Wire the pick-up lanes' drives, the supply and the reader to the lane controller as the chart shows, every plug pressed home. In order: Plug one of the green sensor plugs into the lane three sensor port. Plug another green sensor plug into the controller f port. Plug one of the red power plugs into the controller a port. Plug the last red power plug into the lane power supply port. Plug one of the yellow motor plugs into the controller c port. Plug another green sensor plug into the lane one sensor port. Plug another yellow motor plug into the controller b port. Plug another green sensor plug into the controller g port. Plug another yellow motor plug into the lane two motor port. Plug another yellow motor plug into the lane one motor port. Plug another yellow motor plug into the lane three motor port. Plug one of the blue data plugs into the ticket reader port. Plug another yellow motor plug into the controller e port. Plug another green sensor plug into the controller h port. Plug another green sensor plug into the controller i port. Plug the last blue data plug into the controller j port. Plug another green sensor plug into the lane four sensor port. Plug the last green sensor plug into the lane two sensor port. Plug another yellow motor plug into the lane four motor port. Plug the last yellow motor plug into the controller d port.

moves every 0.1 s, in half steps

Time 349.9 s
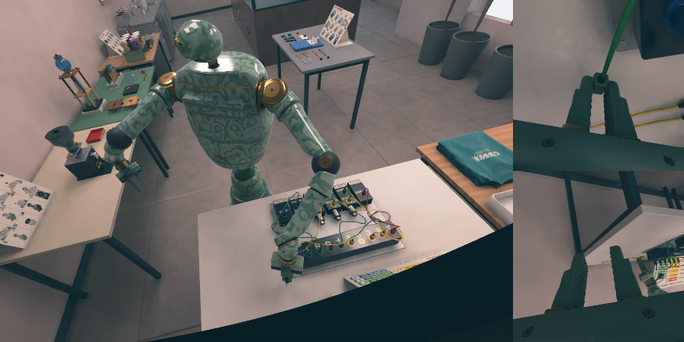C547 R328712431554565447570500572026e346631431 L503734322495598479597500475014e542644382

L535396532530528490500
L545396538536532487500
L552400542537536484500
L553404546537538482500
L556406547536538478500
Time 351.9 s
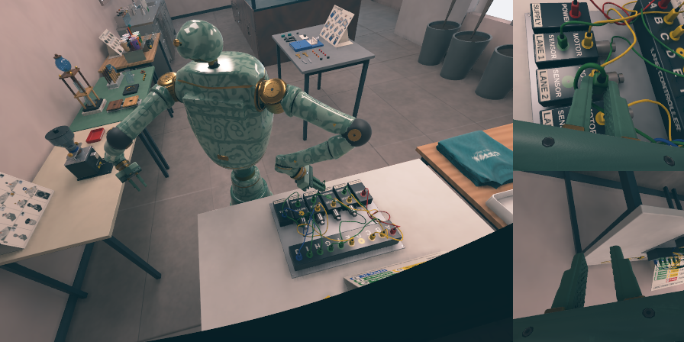C547 R328712431554565447570500572026e346631431 L549708406573568487483499402014e569629400

L481570579499528498500
L495566559502520499500
L505560536502512499500
L506534517
L502510508
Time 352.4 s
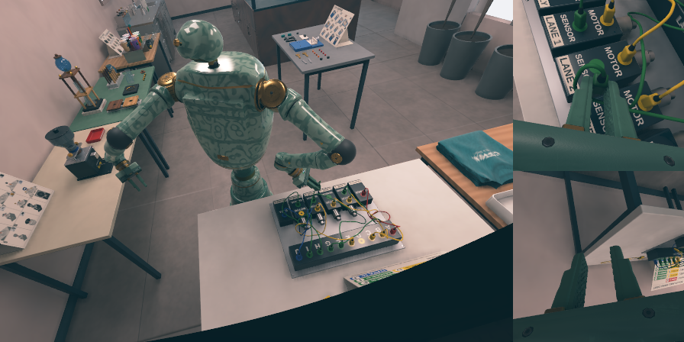C547 R328712431554565447570500572026e346631431 L548722417571566477469500405014e559645397

L501500502
hold
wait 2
L500500500500502500500
hold
hold
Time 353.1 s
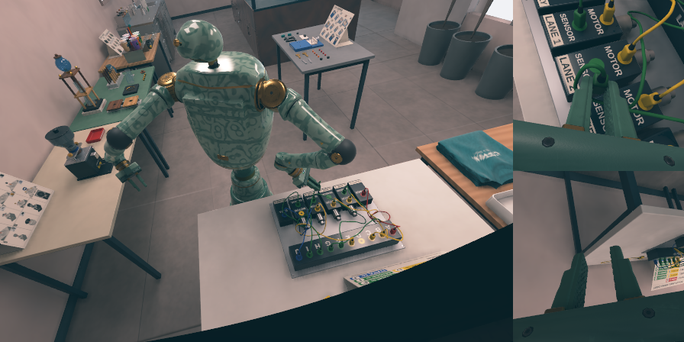C547 R328712431554565447570500572026e346631431 L548722417571567476469500405014e559645397

L526502495e527486524
L548506487501498498500e542472533
L554512486499500496500e535472524
L548516485e522482519
L531522492499500498500e510498514
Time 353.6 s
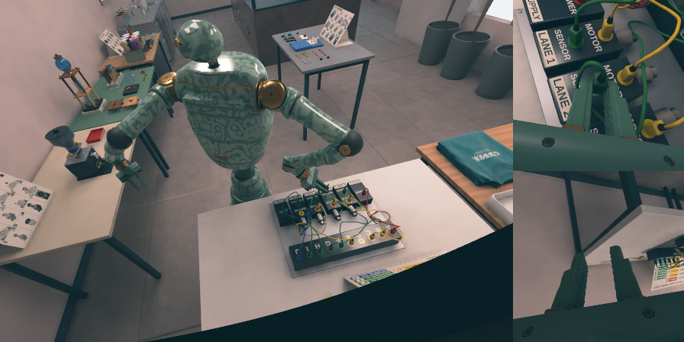C547 R328712431554565447570500572026e346631431 L558725414572565476469500405014e566641402

L514526498
L504518501
hold
hold
hold
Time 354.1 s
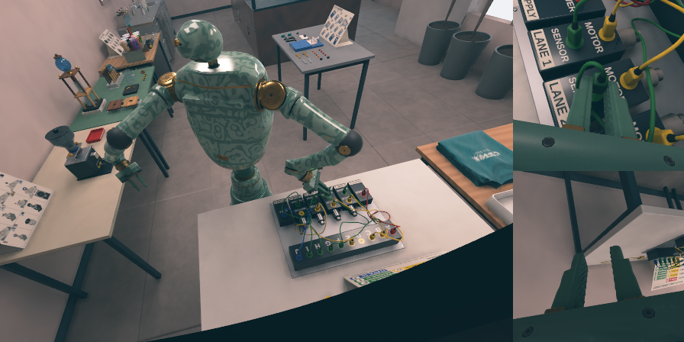C547 R328712431554565447570500572026e346631431 L560728413572565476469500405014e565642403

hold
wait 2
L502502499
L504506499
L504510501
L502510501
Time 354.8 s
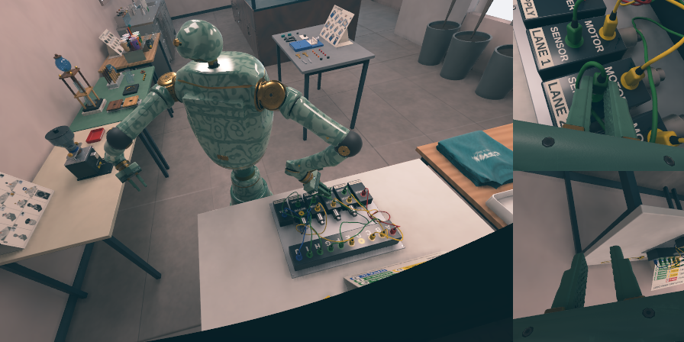C547 R328712431554565447570500572026e346631431 L560730413573565476469500405014e565643403

L501510502
L502510501
L502512501
L502512501
L502512501
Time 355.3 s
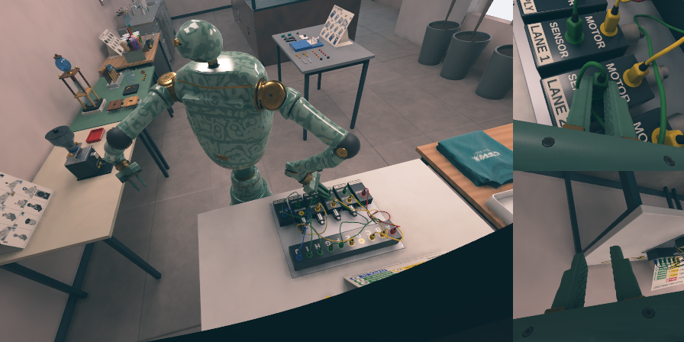C547 R328712431554565447570500572026e346631431 L560732413573564476469500405014e564644403

L502514501
L502514501
L502512501
L502512501
L502500499500500500500
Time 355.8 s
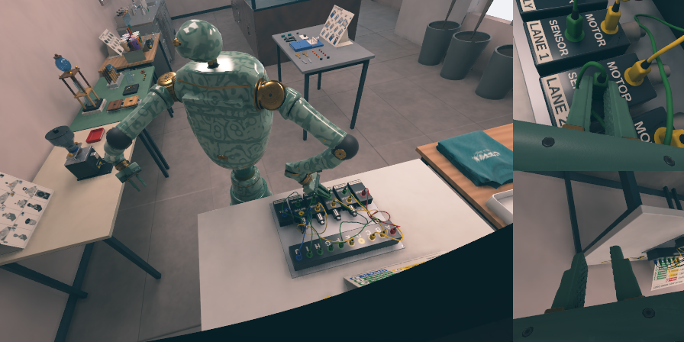C547 R328712431555565447570500572026e346631431 L560733413573563476469500405014e563646402

L502500499501500502500
hold
hold
hold
hold
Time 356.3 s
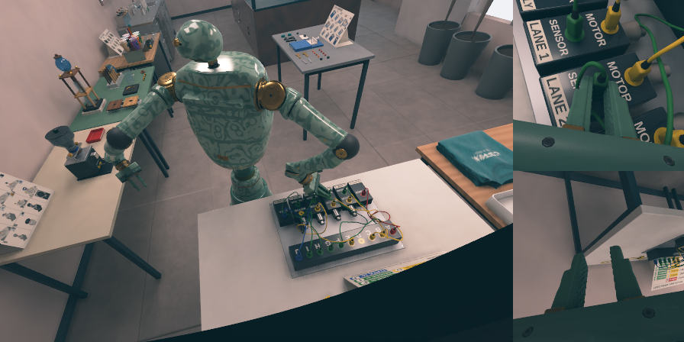C547 R328712431554565447570500572026e346631431 L560733413573564476469500405014e563645403

R502494499 L502502501502500499515
R500466500 L502502501502500499512
R500434500 L497496503
R502416501 L473474509
R501408502 L450448513501498502500
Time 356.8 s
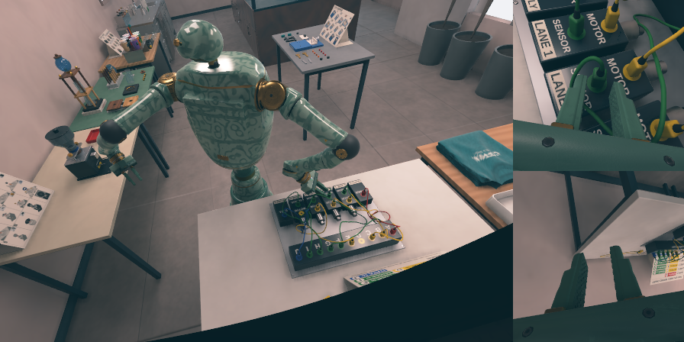C547 R328697431554565447570500571026e347620428 L556729415573565477469501405026e563645402

R498416501 L449424493501486504500
R500434500 L458408465501474504500
R502462499 L471400444500464506500
R500486500 L480402433500460508500
R500498500 L482406424500458508500
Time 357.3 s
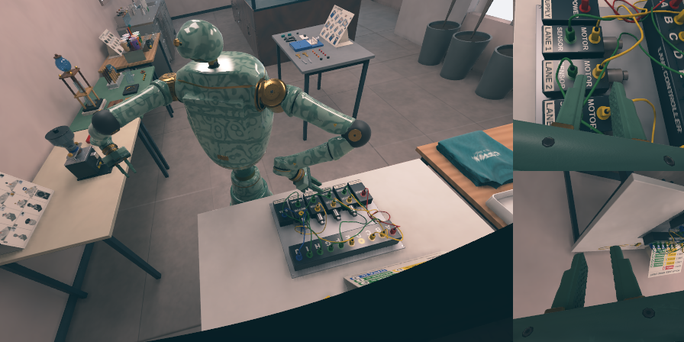C547 R328685431554565447570500572026e348609427 L547704403571570499498501400026e569630402

L479416419500456508500
L475430405499452511500
L475448397497452511500
L473464387496450509500
L470476384494450510500
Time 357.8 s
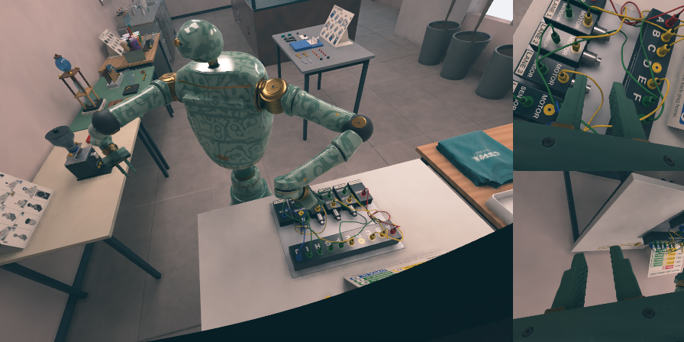C547 R328685431554565447570500572026e348609427 L539688375557577528543501410026e567622397

L467482382494452510500
L467482382492452508500
L469476382489454507500
L470470384489456507500
L471462390489460507500e423480444
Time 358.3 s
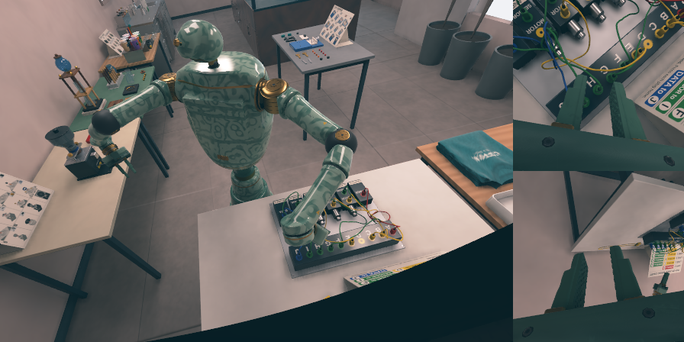C547 R328685431554565447570500572026e348609427 L531682343533583544578502437026e551622381

L473454395491464504500e414474448
L478454409492472502500
L481462428492482500500
L490478461494492500500
hold
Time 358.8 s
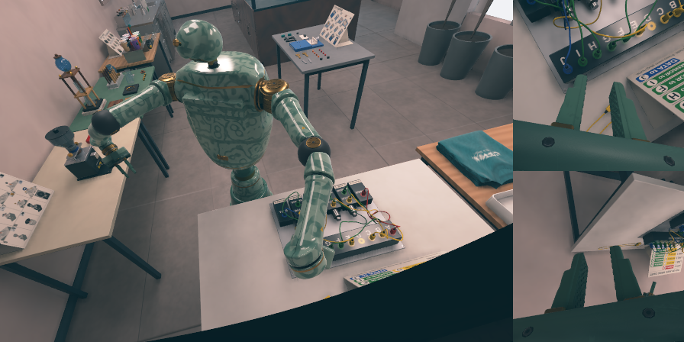C547 R328686431555565447570500572026e348609427 L526673324522586545588501453026e529617370

hold
hold
hold
B500501496
L500498500 B500504486
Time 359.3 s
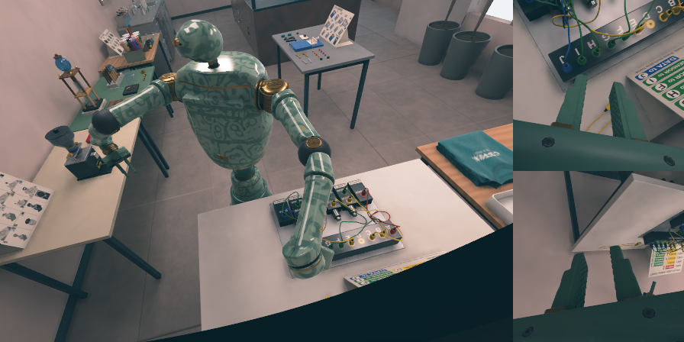C547 R328686432554565447570500571026e348609428 L525673324523586544588501452026e529617370

B500508471
B500512456
B500515446
B500517438
B500519433
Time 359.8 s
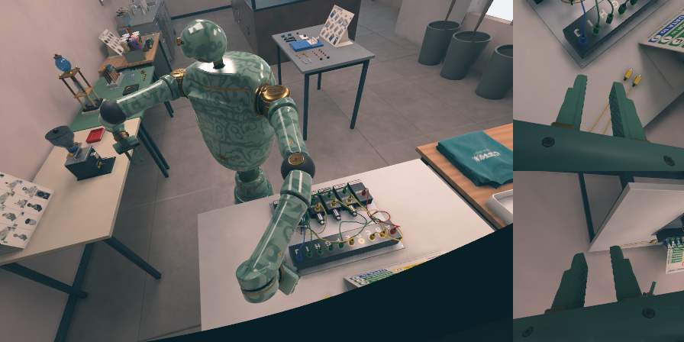C547 R329685454542565437583500556026e347609444 L501673309532586539577501436026e515617355

B500520430
B500518433
B500517438
B500514449
B500511461
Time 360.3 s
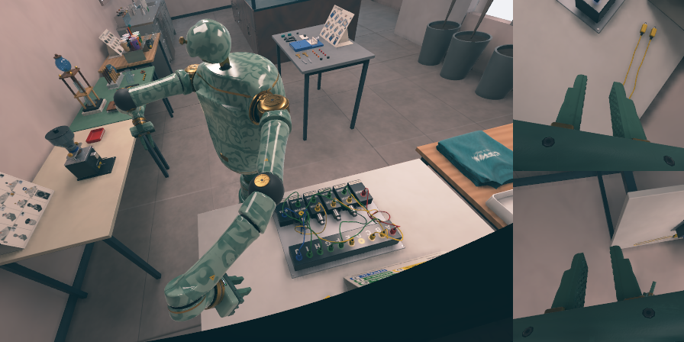C547 R336685479527565429594500535026e352609466 L470673299540586531560501420026e493617339

B499507476
B499503490
hold
hold
L500500500
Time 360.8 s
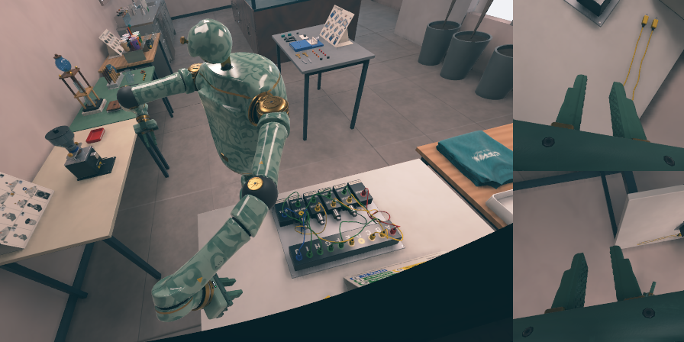C547 R337685482525565428595500533026e353609470 L466673298541586529558501418026e489617337

hold
hold
hold
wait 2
R500504500 L500504500
R500516500e494502508 L500516500e499514498
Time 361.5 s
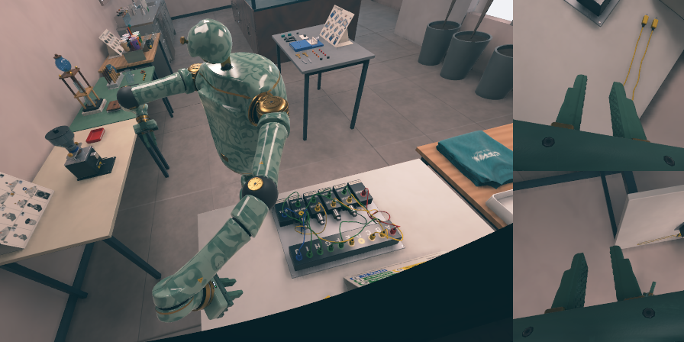C547 R337686482525565428594500533026e353609470 L466673298541586529558501418026e489618337

R501532502e491510513 L500532500e503526495
R501542502e488522511 L500544500e505538495
R500550500e488532511 L500552500e503542495
R500544500e492530508 L502544501e504536493
R500536500e493526504 L502536501e504532493
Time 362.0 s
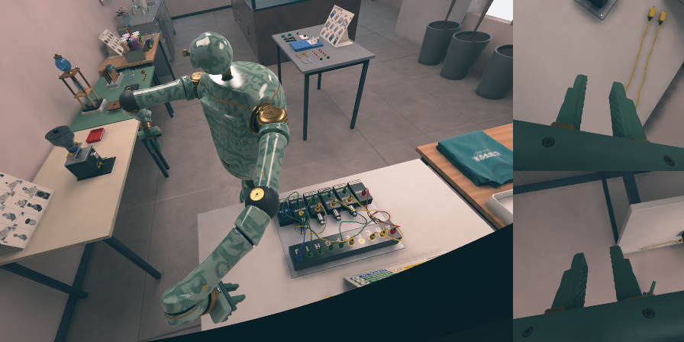C547 R337698482525565428594500533026e350615473 L466685298541586530558501418026e490627336

R501532502e494526502 L500532500500500500500e505532495
R501536502e492530502 L500536500e504536493
R500540500e491532504 L500540500e506538492
R500542500e491530504 L500540500e508536492
R502538501e491528504 L502536501e510534491
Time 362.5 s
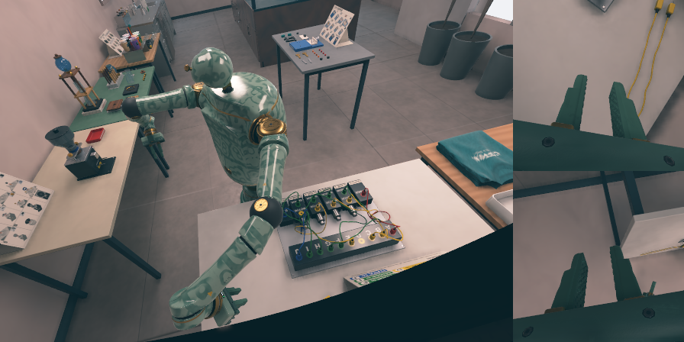C547 R337709482525565428594500533026e348624474 L466696298541586529558501418026e492637334

R501526502e493518504 L502526501e511528493
R501512502e496504507 L501512502e507514496
Re498496507
hold
hold
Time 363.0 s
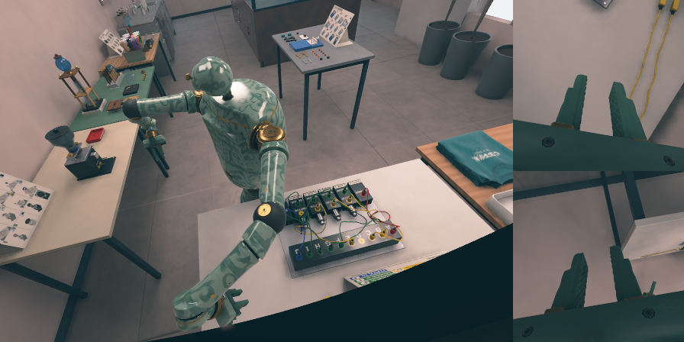C547 R337712482525565428594500533026e347625475 L466699298541586529558501418026e493641333

hold
hold
hold
L498498499496500501500
L492498494494500500500
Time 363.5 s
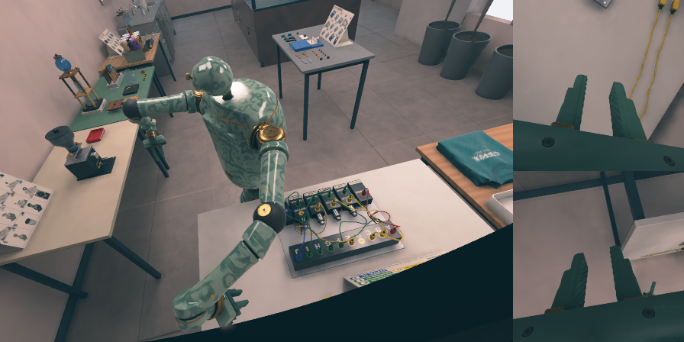C547 R337712482525565428594500533026e347626475 L466699298541587529558500418026e493641333

L487496489489502499500
L479492485485502500500e490504501
L474488480484502500500e484508502
L471488477479500499500e482508503
L464486474473500501500e482508501
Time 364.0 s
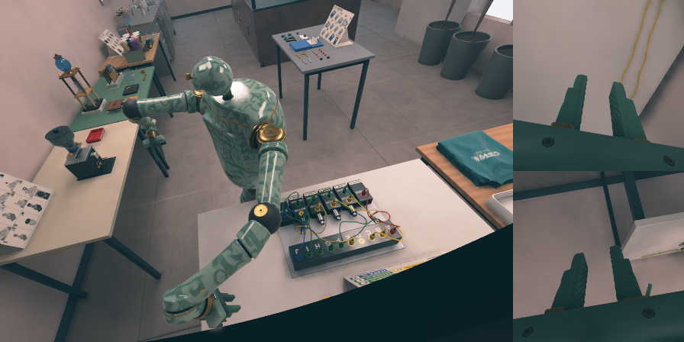C547 R337712482525565428594500533026e347626475 L461697293542589518557490418026e489642333

L459482471472500503500e482508503
L455476468468498504500e478508504
L454474466466494505500e477512506
L450470466463492508500e472516505
L451464463461488508500e471514508
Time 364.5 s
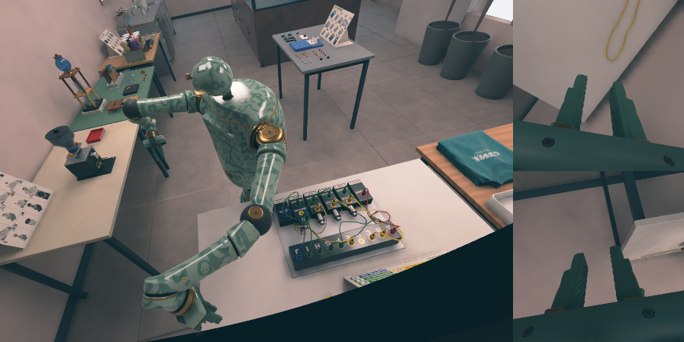C547 R337712482525565428594500533026e347626475 L447690284538592490561467428026e483645335

L453460463459484511500e471516509
L457458464458482513500e473520509
L464458464458478515500e476522510
L474458465461472516500e474522511
L485460467461466518500e474526513
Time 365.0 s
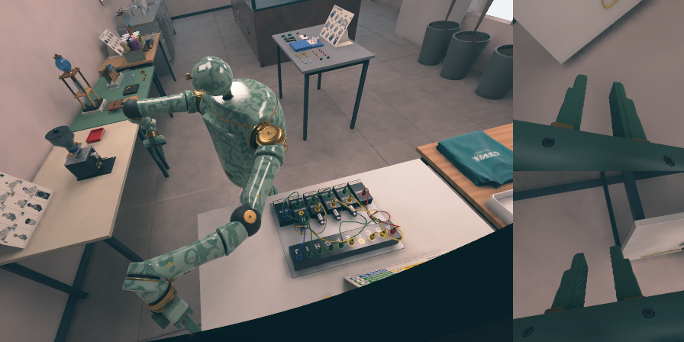C547 R337712482525565428594500533026e347626475 L437679274532587463578454458026e474649337

L498466468461462518500e475530515
L511472472465458517500e475530517
L527482476467454517500e475534515
L541496481471450514500e478536518
L554510486476446510500e478536520
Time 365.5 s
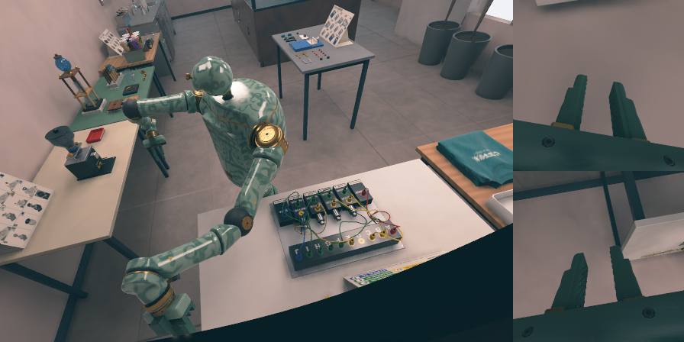C547 R337712482525565428594500533026e347626475 L441673266537579451592463509026e467657342

L567522495479444507500e478538520
L580534504482440503500e481540523
L586542515483438498500e481536523
L587548525486438493500e483532523
L590552535487436489500e485528522
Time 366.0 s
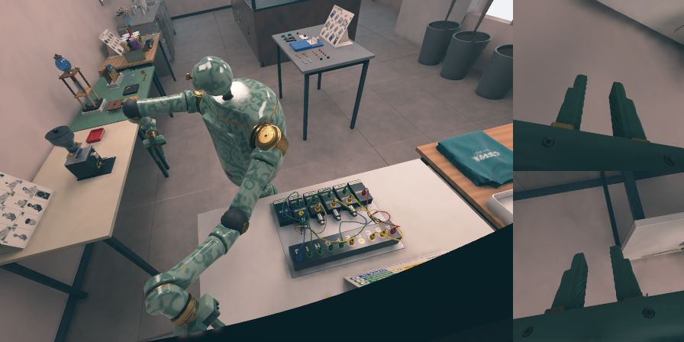C547 R337712482525565428594500533026e347626475 L462683268559573466572470562026e462667347

L585552542485438483500e485526521
L574546547486442479500e486520518
L563542550486448477500e486516516
L554540550485454473500e486514518
L546534550486462471500e488514516
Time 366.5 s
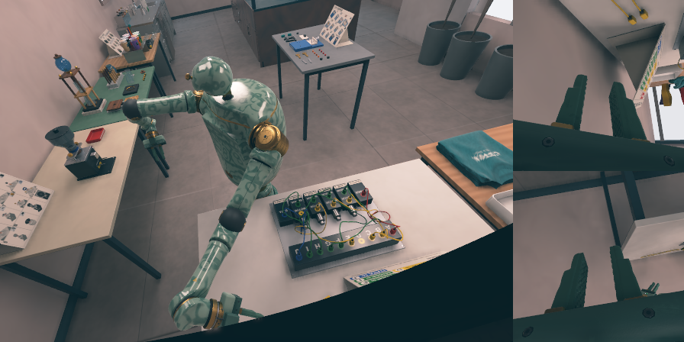C547 R337712482525565428594500533026e347626475 L482697281582557495525473593026e459673353

L535530549488468470500e489512515
L527528547488474468500e489512515
L519524542488480470500e489512515
L513522536489488472500e489510515
L509520533491492473500e491510515
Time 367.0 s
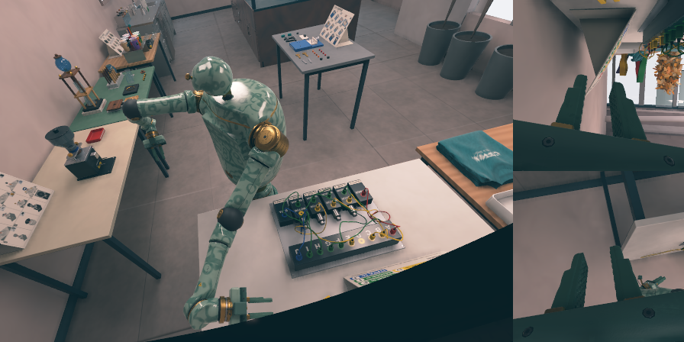C547 R337712482525565428594500533026e347626475 L489704293594533509497481598026e456677357

L503516528492494475500e495508512
L500514523493498479500e493510512
L499512519493500481500e495506512
L498512517494502485500e494506510
L495510514495504489500e494506510
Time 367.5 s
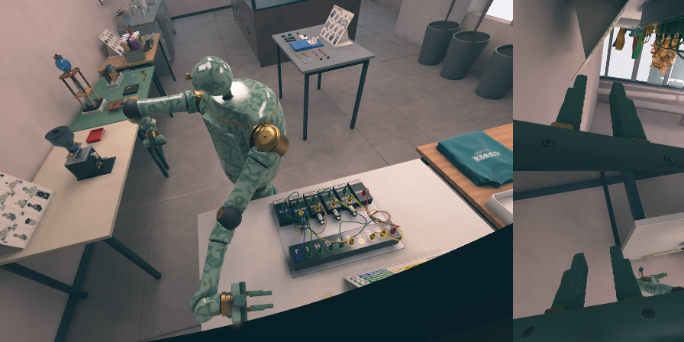C547 R337712482525565428594500533026e347626475 L489709299599514509492489599026e454679360

L497506511496502491500e496506507
L498504507496502493500e497504505
L497504505498502494500
hold
hold
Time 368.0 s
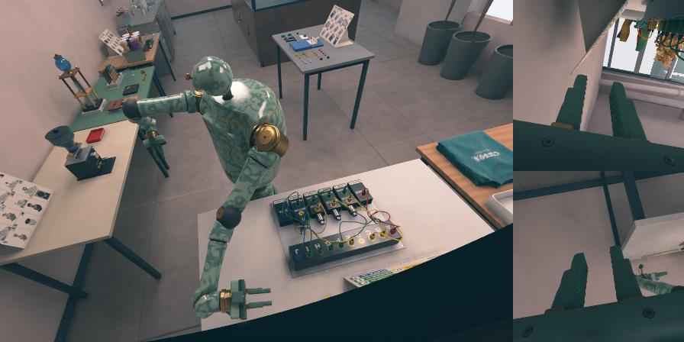C547 R337712482525565428594500533026e347626475 L488710300599508507494492599026e454680362

hold
L534504497497494511500
L570508492495488522500
L591506491493482529500
L601506490491478536500
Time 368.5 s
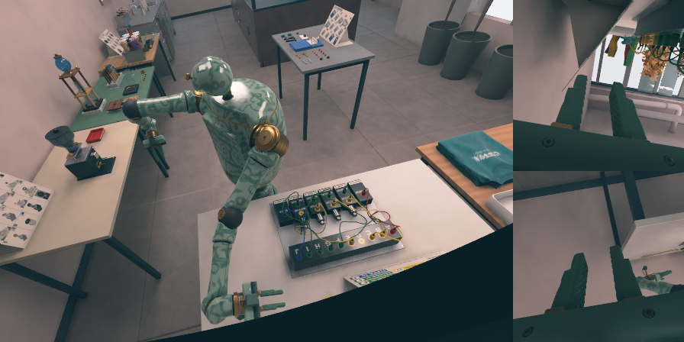C547 R337712482525565428594500533026e347626475 L501711299596522515486494599026e455681361

L602506488487476538500
L598508489485476539500
L593524490483476539500
L582544491483476538500
L559570495482476536500
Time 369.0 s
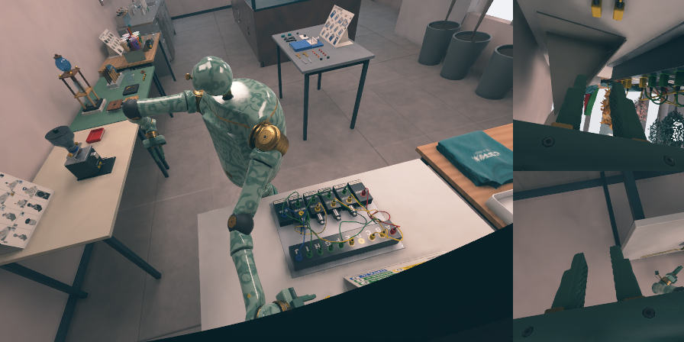C547 R337712482525565428594500533026e347626475 L527718296576558530464498593026e467677350

L531586500483478531500
L517582504486484524500
L514568505489490515500
L507538504494494508500
L502510501
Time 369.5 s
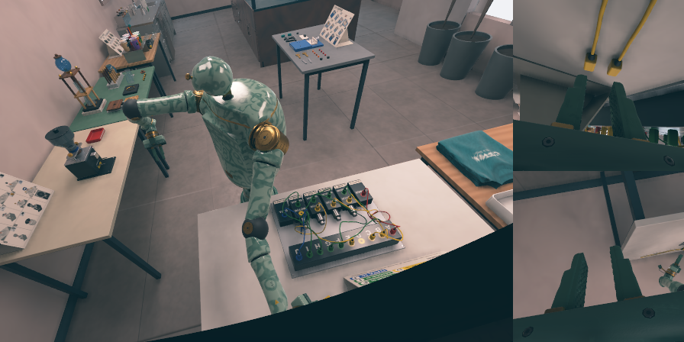C547 R337712482525565428594500533026e347626475 L532737297559574532452500588026e478678346

hold
hold
hold
L504502499
L506504500
L508504500
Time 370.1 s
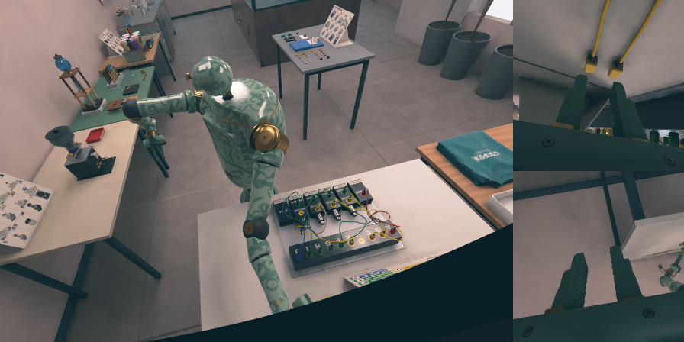C547 R337712482525565428594500533026e347626475 L533737297559574532452500587026e479679346

L508504500
L508506500
L510506499
L510506499
L510506499
